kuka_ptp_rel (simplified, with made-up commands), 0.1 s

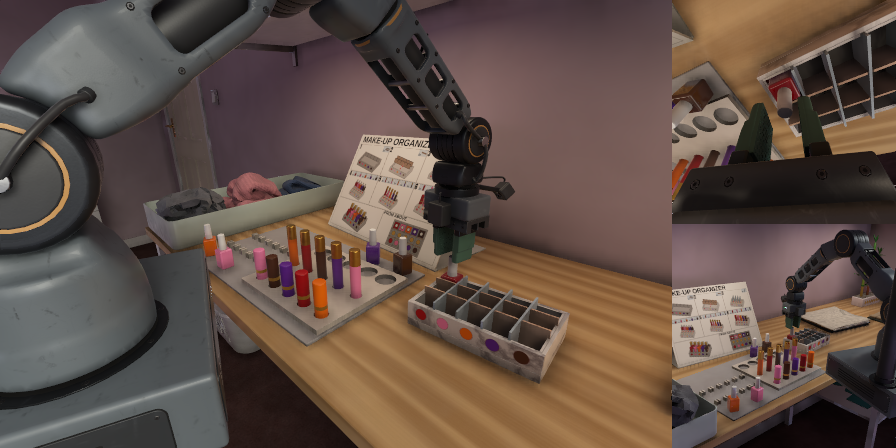R joints -9 48 85 0 46 2, 580 86 108, 0 0 -100, 14 -99 0, 30. Torso joints 517. Base. Camera 196 -352 358, 34 88 -33, 93 -38 -5

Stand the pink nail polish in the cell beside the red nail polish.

PTP_REL {A1 -0.93, A2 -1.60, A3 1.83, A4 0.02, A5 -0.42, A6 -0.89}
